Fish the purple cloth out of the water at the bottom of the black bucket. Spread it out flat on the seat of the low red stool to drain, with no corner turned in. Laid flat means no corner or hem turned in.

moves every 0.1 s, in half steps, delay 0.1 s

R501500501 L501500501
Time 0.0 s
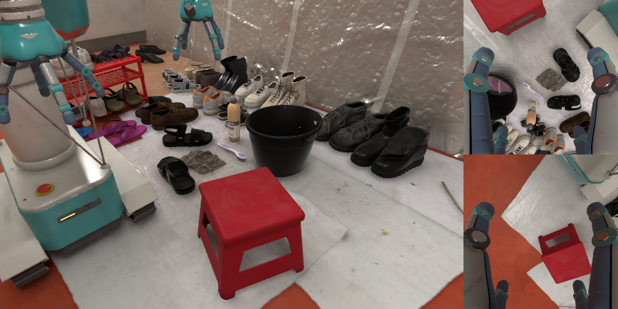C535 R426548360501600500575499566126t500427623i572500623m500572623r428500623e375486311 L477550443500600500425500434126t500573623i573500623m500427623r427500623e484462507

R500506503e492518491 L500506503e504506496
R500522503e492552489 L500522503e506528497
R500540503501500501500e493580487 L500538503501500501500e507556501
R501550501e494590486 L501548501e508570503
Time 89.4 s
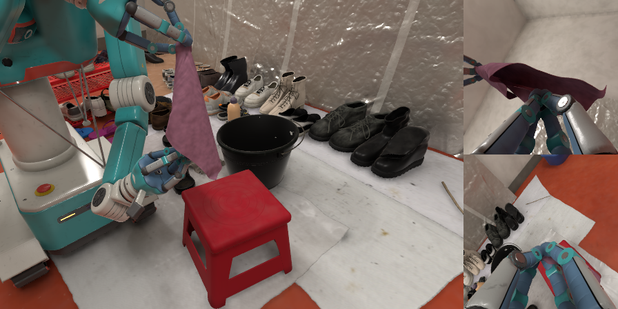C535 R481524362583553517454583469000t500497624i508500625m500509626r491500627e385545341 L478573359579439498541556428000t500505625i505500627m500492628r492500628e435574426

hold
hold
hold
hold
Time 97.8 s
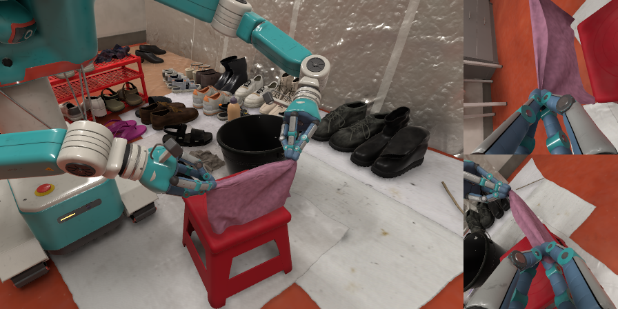C535 R487587354584550523458584466000t500497624i508500625m500509626r491500627e371562349 L529587377466553422421529554000t500505625i505500627m500492628r492500628e499534466

hold
hold
hold
hold
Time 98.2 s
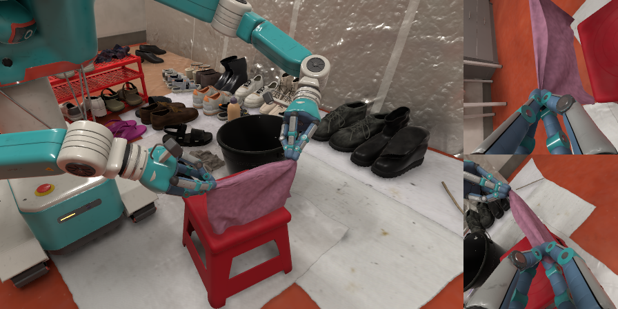C535 R487587354584550523458584466000t500497624i508500625m500509626r491500627e371562349 L529587377466553422421529554000t500505625i505500627m500492628r492500628e499534466

R497516503 L500516503
R493534507 L496534507
R490544515500498500500 L490546515499506499500
R486544525500496500500 L487546527497512494500
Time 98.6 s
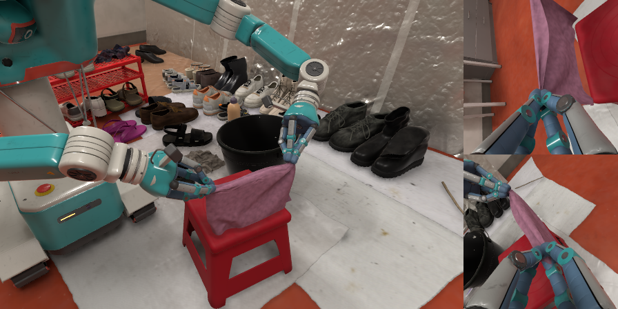C535 R486591355583550523458584466000t500497624i508500625m500509626r491500627e370563350 L528591377466553422421529554000t500505625i505500627m500492628r492500628e498536465

R478546541497494500500 L483546539496518490500
R473542552496494499500 L477544554496522487500
R470542558497494500500 L473544558494524486500
R468544559497492500500e470522510 L471546559494526486500
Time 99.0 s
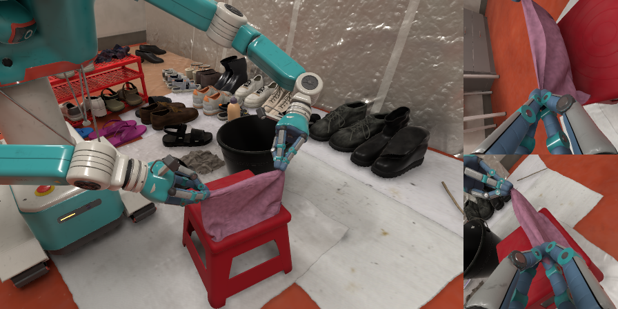C535 R482601363583550525460584464000t500497624i508500625m500509626r491500627e367567355 L524600385460553425431536563000t500505625i505500627m500492628r492500628e495541466

R468546559497492500500e472518497 L473548558494528486500
R468550556497492500500e476516504 L473548558494528486500
R473550552497492500500e482512513 L476550552493528487500
R476550546497492500500e487508513 L478550547494528486500
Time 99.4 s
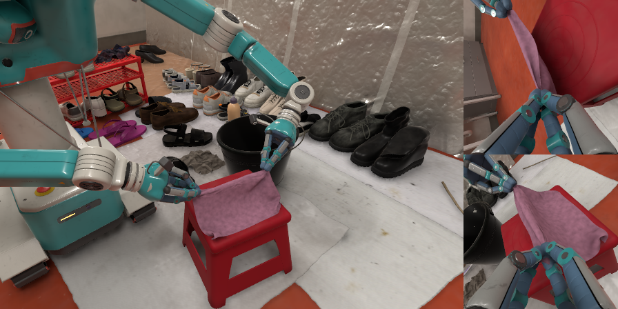C535 R475611375581551529462583460000t500497624i508500625m500509626r491500627e362570357 L518611398451554432449546573000t500505625i505500627m500492628r491500628e492545469

R478548541497492500500e491504503 L481548541494526486500
R481544535497494500500e496502496 L486546537496524487500
R486538528497494500500 L488542528496522490500
R490532521497494500500 L493534521496520490500
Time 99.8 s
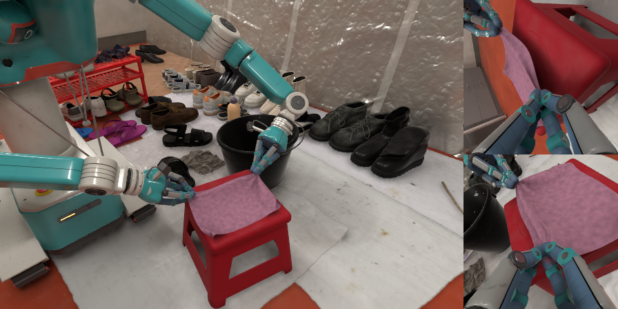C535 R471622385580551532465583456000t500497624i508500625m500509626r491500627e361571359 L513621407445557439468553578000t500505625i505500627m500492628r491500628e490549465

R493526516497496500500 L497528514497514491500
R494518511497496500500 L499522510497510494500
R493516507t500513492i479500487m500478487r524500486 L500520508
Rt500514491i478500486m500477485r526500484
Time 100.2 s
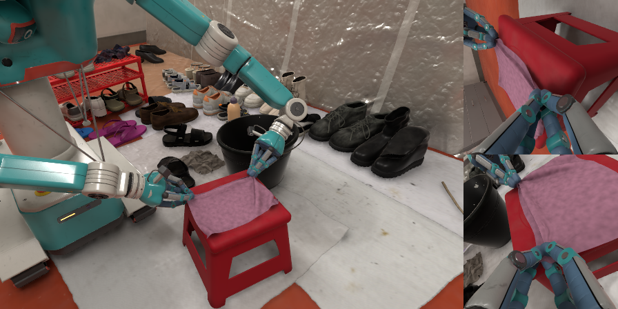C535 R469626388579551534467582453000t500497624i508500625m500508626r491500627e362570359 L512625410442558443481558579000t500505625i505500627m500492628r492500628e489551458

R494516503
hold
Rm500478486r525500485 Lt500485491i475500486
R496512501t500507494i485500490m500485490r518500489 L500516503t500492494i483500491m500520490r521500490
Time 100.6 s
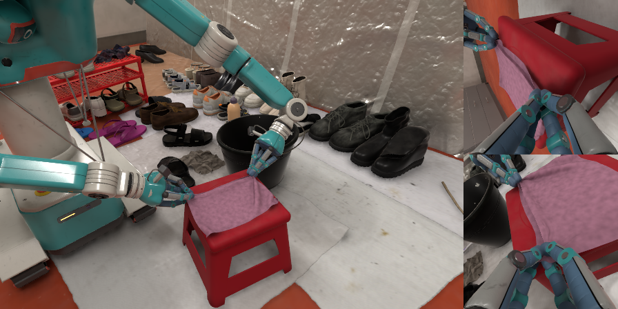C535 R469626388579551534468582453000t500497624i508500625m500508625r491500627e362570359 L512626411441558443481559579000t500505625i505500627m500492628r492500628e489551456

R496510501t500493498i500500495m500499495r503500494 L500514503t500504497i500500496m500503495r503500495
R496506501t500486500i510500498m500510498r492500496 L500508503t500513500i507500495m500491495r493500495
R494500500t500485500i511500499m500512499r490500497 L499504501t500513499i514500495m500488494r489500494
R497496500t500487500i510500499m500516501r489500498 L501498501t500509500i518500495m500486494r486500494
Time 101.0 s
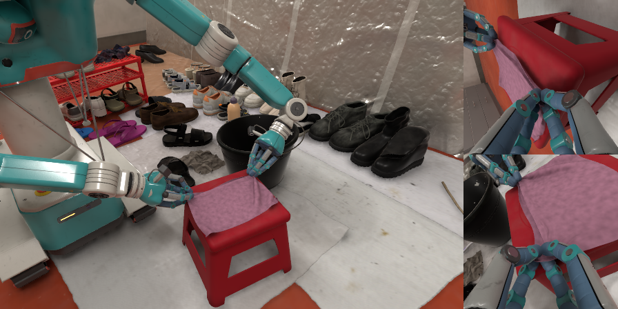C535 R469626389579551534467582453002t500491622i511500623m500506621r490500624e362570360 L511626411441558444482558579006t500510623i506500626m500491627r491500627e489551459

R500494500t500495500i505500500m500516503r494500500 L504494501t500507501i512500500m500491498r490500498
Rt500499500m500515503 Li505500501m500497500r496500500
R499500499t500502501i500500501m500513504r500500501 L506500500500500500500t500501500i500500501m500501501r500500501
R490502496t500501500m500512504 L511502506504500496500m500502501r501500501
